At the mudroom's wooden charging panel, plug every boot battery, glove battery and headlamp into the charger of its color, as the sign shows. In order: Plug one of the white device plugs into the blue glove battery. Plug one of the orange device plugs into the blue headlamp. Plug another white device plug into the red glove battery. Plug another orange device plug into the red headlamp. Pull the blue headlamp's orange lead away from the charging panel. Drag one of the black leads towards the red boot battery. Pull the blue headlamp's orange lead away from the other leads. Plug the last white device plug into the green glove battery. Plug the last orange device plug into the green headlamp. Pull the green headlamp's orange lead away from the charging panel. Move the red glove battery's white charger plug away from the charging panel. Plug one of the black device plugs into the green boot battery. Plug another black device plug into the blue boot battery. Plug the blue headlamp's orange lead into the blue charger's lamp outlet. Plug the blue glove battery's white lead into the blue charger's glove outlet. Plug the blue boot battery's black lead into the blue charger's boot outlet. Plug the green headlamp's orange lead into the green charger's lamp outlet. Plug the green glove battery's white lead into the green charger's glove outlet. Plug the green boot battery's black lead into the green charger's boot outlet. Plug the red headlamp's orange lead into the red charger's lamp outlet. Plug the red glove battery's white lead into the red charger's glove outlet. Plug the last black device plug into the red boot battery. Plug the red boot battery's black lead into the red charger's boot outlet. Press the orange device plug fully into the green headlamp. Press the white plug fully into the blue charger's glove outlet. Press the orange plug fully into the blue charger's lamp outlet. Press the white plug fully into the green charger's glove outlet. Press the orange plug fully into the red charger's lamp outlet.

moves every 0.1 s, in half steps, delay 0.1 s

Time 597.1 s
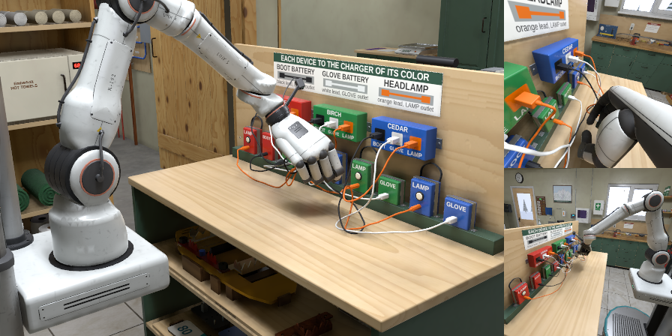C517 R547617608532590530555508417004t524548655i525585657m509562605r486557594l469555585e441502555

R525516510
R527516511
R527514511
R525512510501502498500
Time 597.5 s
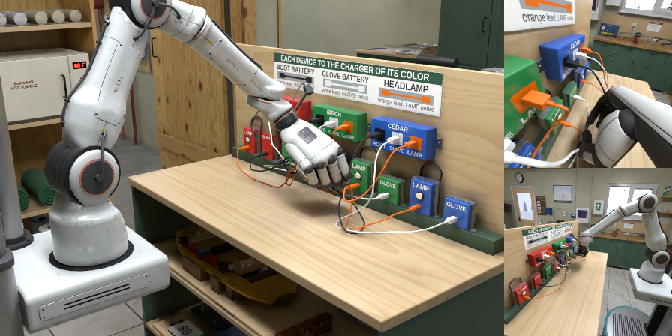C517 R553621611532590530555508417004t524548655i525585657m509562605r486557594l469555585e446505559

R522510507
R520508506
R517504504
R512504503
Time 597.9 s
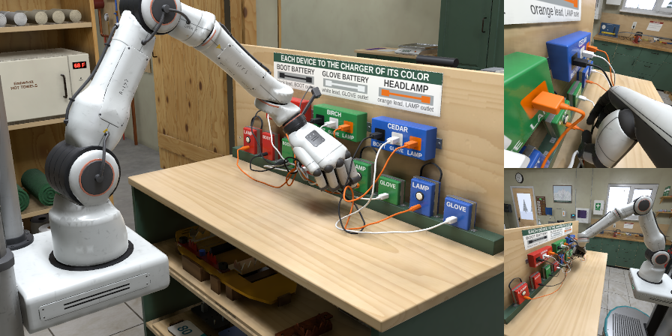C517 R558624613533590530554508417004t524548655i525585657m509562605r486557594l469555585e450507562

R508502503
hold
hold
hold
R508504506
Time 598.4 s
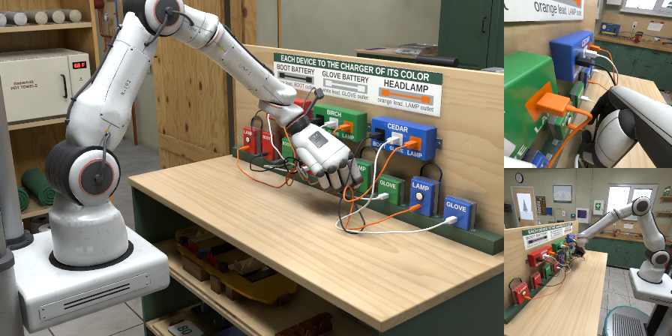C517 R559624613533589530554508417004t524548655i525585657m509562605r486557594l469555585e451508562

R517512511
R516518508
R508514503
R502510501
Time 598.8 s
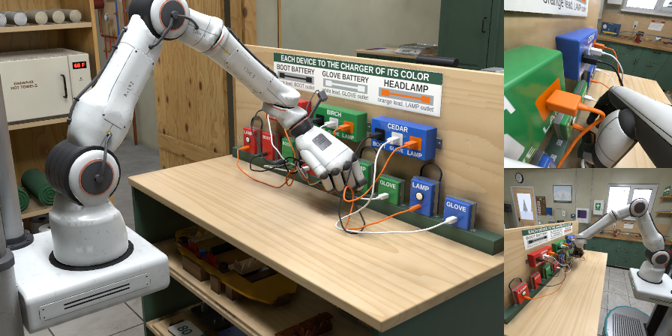C517 R562627615533590530554508416004t524548655i525585657m509562605r486557594l469555585e454511565

R500504500
R500502500
hold
hold
